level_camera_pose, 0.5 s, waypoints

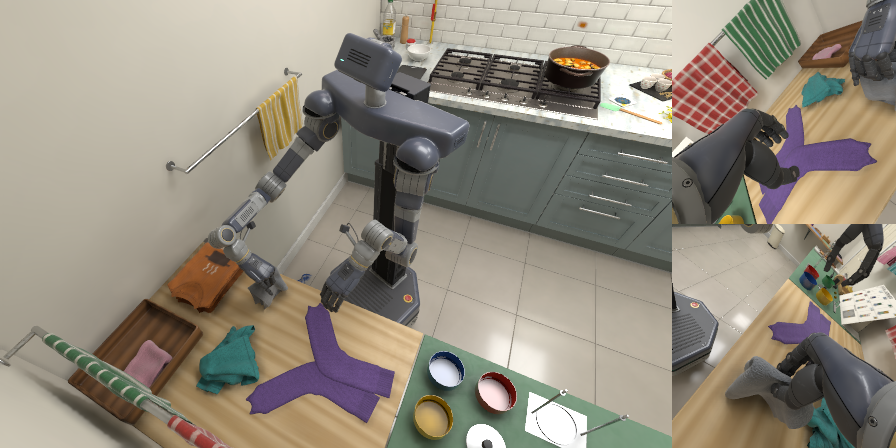R -295 1008 637, 0 100 0, 90 0 -44, 6, tips 16 26 124, 23 46 124, 5 47 126, -12 47 122, -28 88 110. L -53 905 509, -14 98 -11, 76 17 62, 47, tips 15 -16 125, 21 -78 125, 4 -78 125, -13 -78 122, -27 -80 109. Base. Camera 1899, -4 75 66, 100 6 0
R426752409500600500590500456006t500500500i500500500m500500500r500500500l500500500 L487726377486598489576517562047t500500500i500500500m500500500r500500500l500500500 B500500500

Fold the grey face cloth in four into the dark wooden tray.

R423745411500600497583498444000t501522493i497490495m499494496l500501500 L487726377486598489576517562048t500501500i500501500r500501500
